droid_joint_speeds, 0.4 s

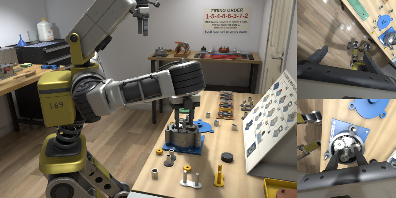R joints 110 32 -108 110 -76 78 -14, 399 -99 917, 0 0 -100, 100 -5 0, 46. L joints -10 133 42 84 134 -115 24, 339 340 1229, 0 0 -100, 0 -100 0, 110. Torso joints 344. Base. Camera 54 -972 1366, 21 91 -35, 97 -24 -3

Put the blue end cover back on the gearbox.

[0.05, 0.00, 0.05, -0.01, 0.07, 0.07, -0.02, 0.58, 0.00, 0.00, 0.00, 0.00, 0.00, 0.00, 0.00, 0.00, 0.000, 0.000, 0.000, 0.000]
